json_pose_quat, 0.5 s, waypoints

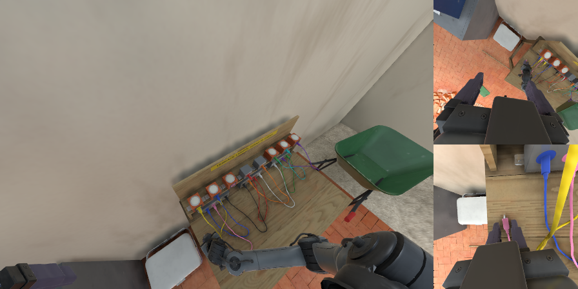R 313 -49 35, 39 4 -92, 10 -100 0, 25. L 321 210 653, 0 0 -100, 38 -92 0, 94. Base. Camera 221 -44 955, 50 -36 -79, -58 -81 0
{"right": {"position": [0.313, -0.049, 0.035], "rotation": [0.009, -0.979, -0.048, -0.199], "gripper": 0.025}, "left": {"position": [0.321, 0.210, 0.653], "rotation": [0.002, 0.981, 0.195, 0.002], "gripper": 0.094}, "base": [0.000, 0.000, 0.000]}

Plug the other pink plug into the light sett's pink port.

{"right": {"position": [0.312, -0.050, 0.017], "rotation": [0.010, -0.979, -0.049, -0.200], "gripper": 0.000}}
